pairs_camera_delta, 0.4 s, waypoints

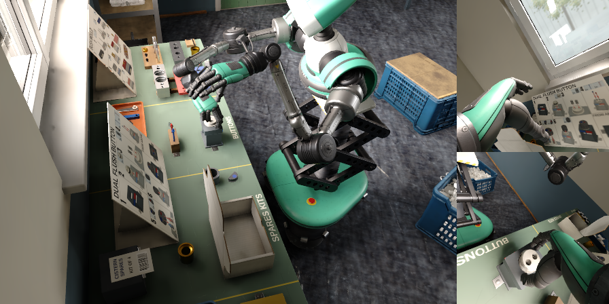R -65 -123 1476, 6 68 73, 69 50 -52, 62, tips 15 8 124, 23 84 125, 6 84 125, -10 41 60, -22 41 54. L -68 -166 1114, -57 72 39, 64 9 77, 96, tips 15 12 123, 21 -106 124, 4 -106 125, -13 -107 122, -28 -104 102. Base. Camera 1047, 0 -71 -70

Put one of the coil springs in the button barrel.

R: position x=+0 y=-4 z=-4 grip=-1 thumb thumb_x=+0 thumb_y=+1 thumb_z=+0 index index_x=+0 index_y=+1 index_z=+0 middle middle_x=+0 middle_y=+1 middle_z=+0 ring ring_x=+0 ring_y=+0 ring_z=+3 little little_x=+1 little_y=-2 little_z=+4 | L: position x=+0 y=+0 z=+0 rotation rx=+0.0 ry=-0.4 rz=+0.0 | base forward=+0 left=+0 turn_left=+0.0
